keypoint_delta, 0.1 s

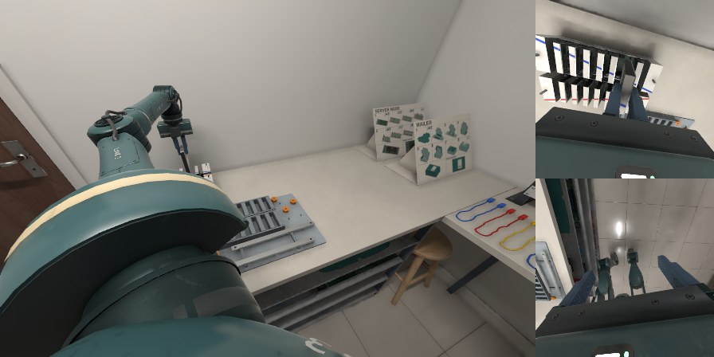R 370 227 29, 0 100 0, 59 0 -81, 110. L -345 336 652, 0 100 0, 93 0 36, 14. Base. Head 54 36. Camera 539, 0 59 81, 100 0 0

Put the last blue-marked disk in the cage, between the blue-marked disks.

R500500500 L501518500487500495513500505 B500500500 E499500
